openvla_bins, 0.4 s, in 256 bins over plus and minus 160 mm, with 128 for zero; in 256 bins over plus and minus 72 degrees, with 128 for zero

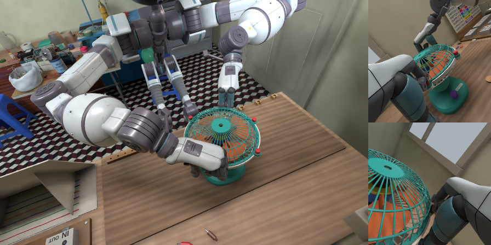R 95 150 513, 41 68 60, 85 -4 -53, 46, tips 22 -14 152, 31 55 78, 8 49 80. L 152 -44 679, 7 86 50, 16 -50 85, 43, tips 22 14 152, 27 -51 80, 7 -50 80. Base. Camera 1454, -13 -67 -73

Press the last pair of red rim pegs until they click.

121 95 94 128 128 128 97 128 128 128 128 128 128 128 128 128 121 95 94 128 128 128 95 128 128 128 131 126 126 128 128 128 128 128 128
